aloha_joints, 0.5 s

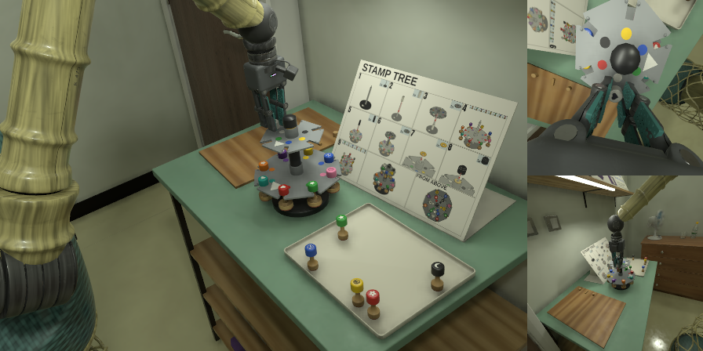R joints 155 2 13 106 -10 -50 113, 697 -118 214, 0 -1 -100, -100 9 0, 20. Torso joints 498. Base. Camera -14 -983 779, 51 67 -54, 73 -67 -15
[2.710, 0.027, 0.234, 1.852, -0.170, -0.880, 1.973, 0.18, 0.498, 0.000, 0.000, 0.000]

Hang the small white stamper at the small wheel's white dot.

[2.705, 0.024, 0.229, 1.857, -0.173, -0.868, 1.972, 0.27, 0.498, 0.000, 0.000, 0.000]
